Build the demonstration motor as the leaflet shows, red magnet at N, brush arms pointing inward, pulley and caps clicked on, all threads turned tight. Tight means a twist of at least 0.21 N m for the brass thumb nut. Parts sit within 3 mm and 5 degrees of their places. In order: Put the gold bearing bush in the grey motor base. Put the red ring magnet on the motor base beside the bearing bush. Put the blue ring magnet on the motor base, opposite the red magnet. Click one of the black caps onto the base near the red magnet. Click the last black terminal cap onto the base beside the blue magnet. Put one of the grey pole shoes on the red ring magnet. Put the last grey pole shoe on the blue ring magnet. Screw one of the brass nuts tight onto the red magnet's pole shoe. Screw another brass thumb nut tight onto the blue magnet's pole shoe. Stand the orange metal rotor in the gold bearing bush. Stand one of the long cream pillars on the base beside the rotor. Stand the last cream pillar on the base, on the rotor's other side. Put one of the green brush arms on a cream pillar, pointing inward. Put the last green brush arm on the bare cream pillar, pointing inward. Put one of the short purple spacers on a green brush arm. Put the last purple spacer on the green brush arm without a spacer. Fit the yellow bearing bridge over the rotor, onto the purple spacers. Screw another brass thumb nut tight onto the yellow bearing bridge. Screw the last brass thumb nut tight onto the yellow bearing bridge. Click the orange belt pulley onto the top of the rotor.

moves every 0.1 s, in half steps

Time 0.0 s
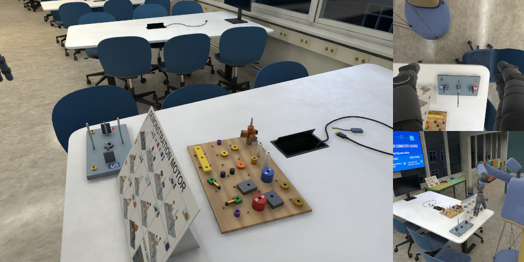C535 R343579427500600500469500595152t500408677i515590678m485590678e425475358

R499498498t500501500i500499500m500499500
R499494498t500509500i500491500m500491500
R497490499t500512500i500488500m500488500
R497488497t500511499i500489499m500489499
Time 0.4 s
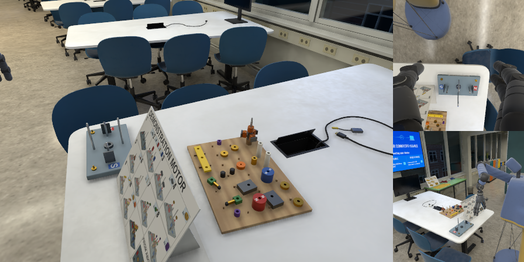C535 R344578427499600499469500595142t500417677i515581679m485581679e424474358

R498486496t500508499i500490499m500490499
R499488498t500506500i500489500m500489500
Rt500506500i500488500m500488500
Rt500506500i500488500m500488500
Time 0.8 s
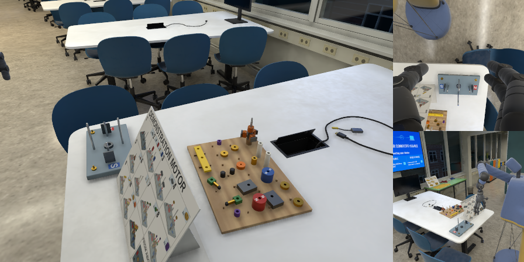C535 R344576427499600499469500595116t500427677i515566678m485566678e424473357

Rt500507500i500488500m500488500
Rt500508500i500488500m500488500
Rt500509500i500488500m500488500
Rt500509500i500488500m500488500
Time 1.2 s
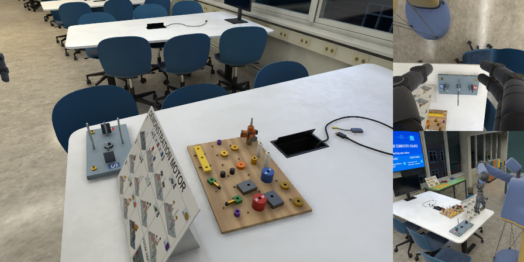C535 R344576427499600499469500595092t500437677i515551678m485551678e424473357

R497498497t500509500i500488500m500488500
Rt500509500i500488500m500488500
R497496497t500510500i500488500m500488500
Rt500510500i500488500m500488500
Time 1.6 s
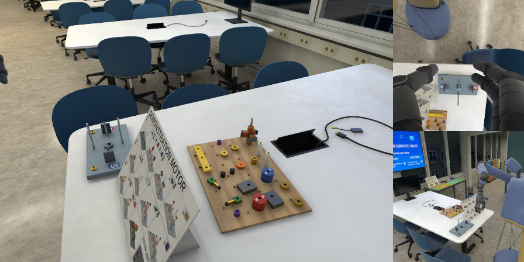C535 R343576427500600499469500595066t500448677i515537678m485537678e424473357

Rt500512500i500495500m500495500
Rt500512500i500495500m500495500
Rt500512500 B501499506
Rt500501500i500499500m500499500 B502498517
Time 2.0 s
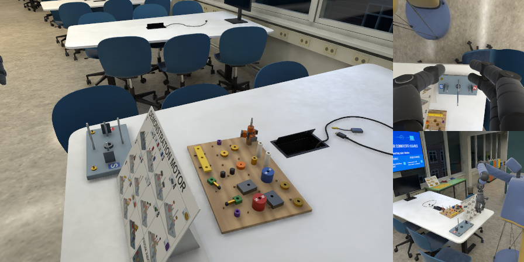C535 R342576427499600499467500595046t500462677i515531678m485531678e424473358

Rt500506499i500493499m500493499 B504496530
Rt500504500i500499500m500499500 B505495542
Rt500505500 B507494552
Rt500503500i500500499m500500499 B508493561
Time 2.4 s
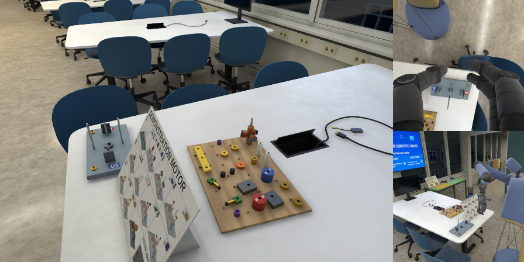C535 R330576429500600499456500590040t500466677i515529678m485529678e421473369

Rt500502500i500502500m500502500 B509492570
B509491575
B510491579
B511491580
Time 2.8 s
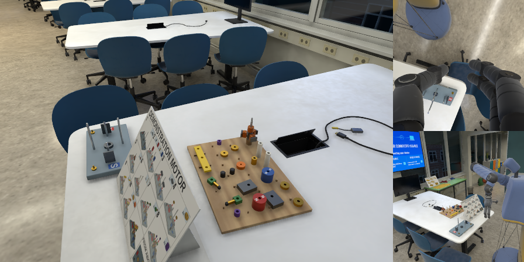C535 R309576429500600499437500578040t500468677i515530678m485530678e411473390

B511490580
B510490578
B509492573
B509493566
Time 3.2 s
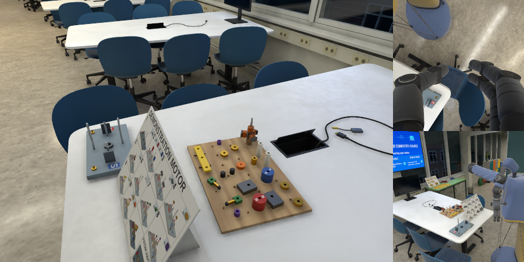C535 R289576424500600499422500562040t500468677i515530678m485530678e396473409

B508493557
B506494547
B504496536
B503497524
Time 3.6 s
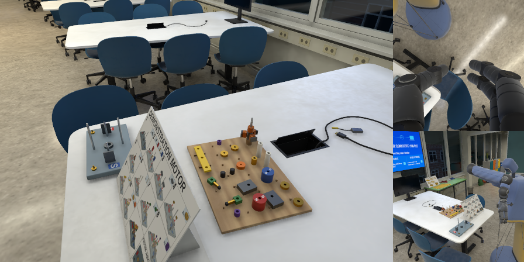C535 R278576420500600499414500552040t500468677i515530678m485530678e385473419

B501498511
hold
R501498497
hold
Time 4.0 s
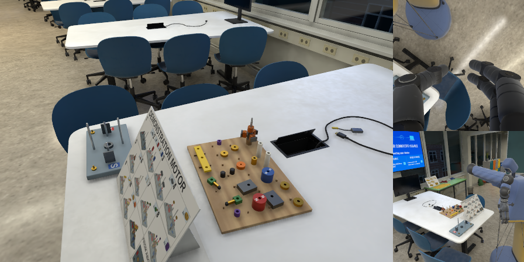C535 R277576419500600499414500551040t500468677i515530678m485530678e383473420

hold
R517500503500498500500e519480489
R539504508500494500500e537458476
R563506513500492500500e556438463
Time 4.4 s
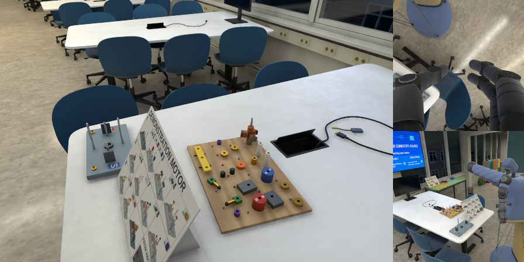C535 R282577421500600499413501549040t500468677i515530678m485530678e387469418

R577508515501490502500e564430453
R593510521501490502500e579438453
R605512522501490502500e593470468
R612512523500490500500e604496481
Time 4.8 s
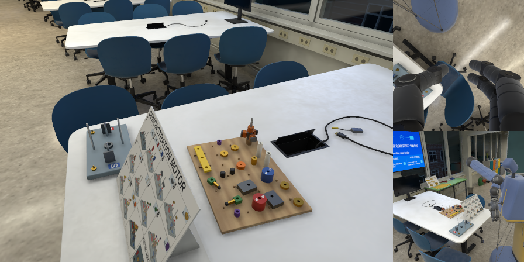C535 R302580425499600500409500542040t500468677i515531678m485531678e402457409

R611514522500488500500e603506484
R610514520500488500500e600506478
R607514517500490500500e597506475
R609514516499490498500
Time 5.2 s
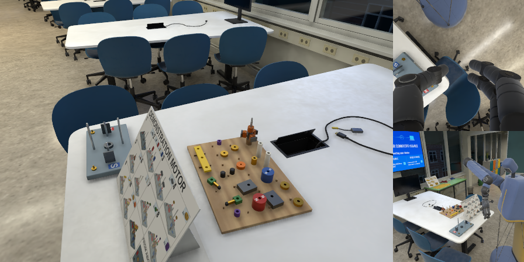C535 R326583429498600500406499535040t500468677i515531678m485531678e423459405

R609514516501490497500t500504500i500496500m500496500
R609514516502492499500t500505500
R610516515500492500500t500505500i500496500m500496500e592510460
R610514513499490498500i500499500m500499500
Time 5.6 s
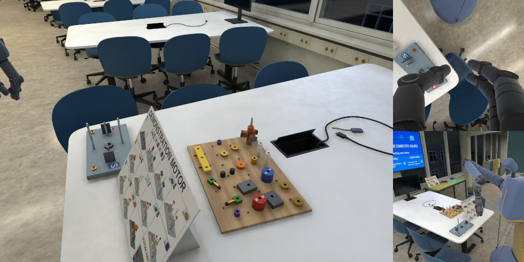C535 R349587433498600500404498528031t500473677i515527678m485527678e443461397

R610514513501490497500t500510497i500493498m500493498
R609514512501490497500t500503499i500498500m500498500
R611516511499490498500t500509497i500493498m500493498e580514450
R610516509500492500500t500496501i500501501m500501501e577514447
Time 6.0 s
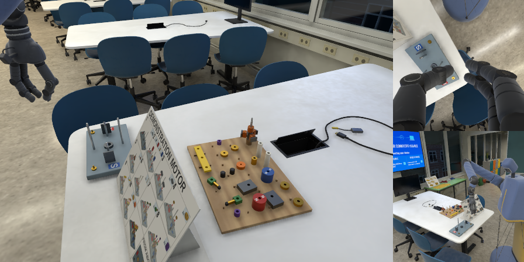C535 R373591435498600499402498521019t500480674i515522677m485522677e461464387

R610514509502492499500t500495502e574516446
R610514509501490497500e570516446
R609514507501490497500e564518447
R608514505501492497500e563518445
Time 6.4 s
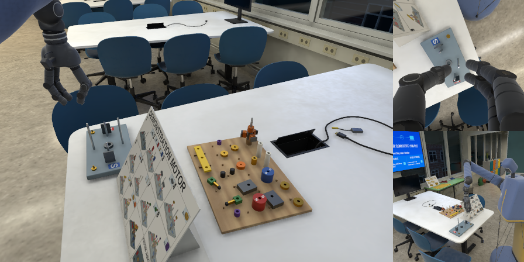C535 R396594437498600500401498514027t500474677i515524678m485524678e476467375

R608514505500492500500e560518444
R610516505500490500500
R610516505501490497500
R607514504501492497500
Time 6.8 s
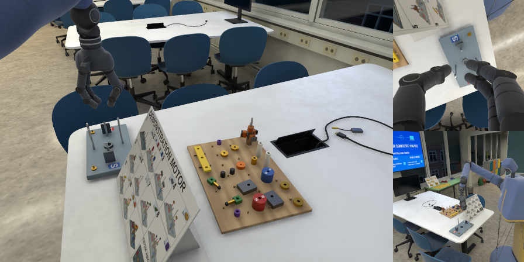C535 R420598438497600500400497507027t500474677i515524678m485524678e488471363

R608514501501492497500e544518447
R607514499501490497500e539516447
R610516500501490497500e537518450
R607516499499492498500e536520453
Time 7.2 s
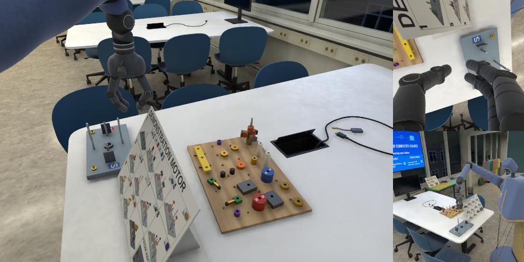C535 R443602438497600500400497501027t500474677i515524678m485524678e497475352

R611516497499492498500e534520454
R611514497502490499500e530520455
R608514496502490499500
R608516495501492497500
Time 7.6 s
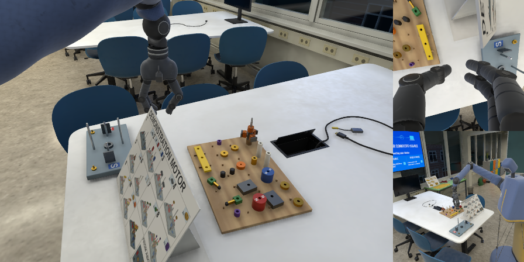C535 R467606437496600500400496494027t500474677i515524678m485524678e503479342

R608518495499492498500e535548466
R609516494499490498500e535550466
R609516492501490497500e526538470
R608516490501490497500e518522476
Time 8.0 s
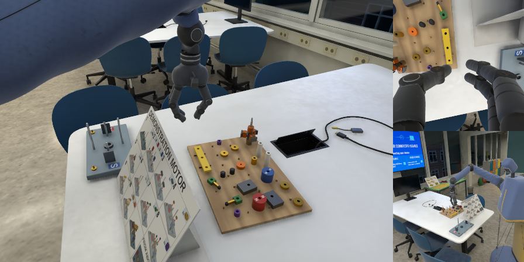C535 R490610435496600499401496487027t500474677i515524678m485524678e510486335

R608516490501490497500e514520483
R607518488499490498500e513520485
R607518488499490498500e517536485
R609518488501490497500e522550486
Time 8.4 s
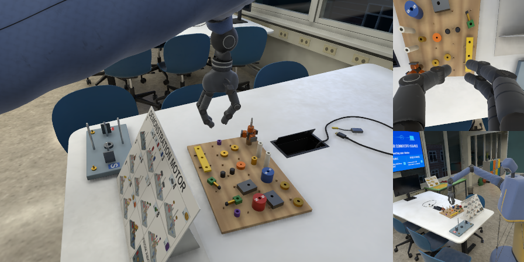C535 R513614433496600499402495479027t500474677i515524678m485524678e513491331

R608520486501490497500e517542490
R606522482499490498500e510528498
R598520484499490498500e503518507
R586520485501490497500e504520509
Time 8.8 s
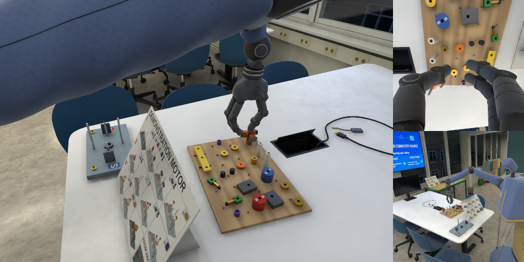C535 R536620430495600498404495472027t500474677i515524678m485524678e515497329

R573520486501490497500e508532507
R554518488502492499500e511542506
R536516492e509536505
R515510495501498497500e505522506
